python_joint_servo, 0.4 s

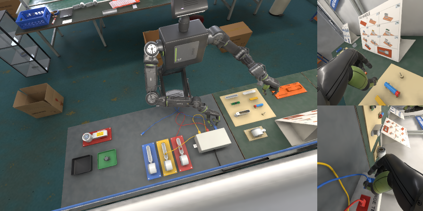R joints 48 15 -73 92 21 -43 -24, 526 90 50, 72 0 -69, 1 100 2, 9, tips 15 30 124, 15 64 125, 7 43 74, -10 40 66, -21 39 59. L joints 6 52 3 119 7 -93 72, 453 494 160, 28 17 -95, -47 -83 -29, 16, tips 15 -25 124, 15 -69 125, 6 -43 74, -10 -40 66, -21 -39 60. Torso joints 434. Base. Camera 823 -314 1043, -49 6 -87, 24 97 -7
right.servo_j([0.830, 0.265, -1.268, 1.609, 0.360, -0.754, -0.425])
right.gripper.move(0.009)
right.move_thumb(0.015, 0.030, 0.124)
right.move_index(0.015, 0.064, 0.125)
right.move_middle(0.007, 0.043, 0.074)
right.move_ring(-0.010, 0.040, 0.066)
right.move_little(-0.021, 0.039, 0.059)
left.servo_j([0.100, 0.904, 0.055, 2.077, 0.126, -1.615, 1.249])
left.gripper.move(0.016)
left.move_thumb(0.015, -0.025, 0.124)
left.move_index(0.015, -0.069, 0.125)
left.move_middle(0.006, -0.043, 0.074)
left.move_ring(-0.010, -0.040, 0.066)
left.move_little(-0.021, -0.039, 0.060)
torso.move(0.434)
base.move(0.000, 0.000, 0.000)

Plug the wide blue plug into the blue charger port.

right.gripper.move(0.001)
right.move_thumb(0.015, 0.036, 0.124)
right.move_index(0.016, 0.060, 0.125)
right.move_middle(0.006, 0.043, 0.074)
left.move_thumb(0.015, -0.024, 0.124)
left.move_index(0.015, -0.068, 0.125)
left.move_little(-0.022, -0.039, 0.059)
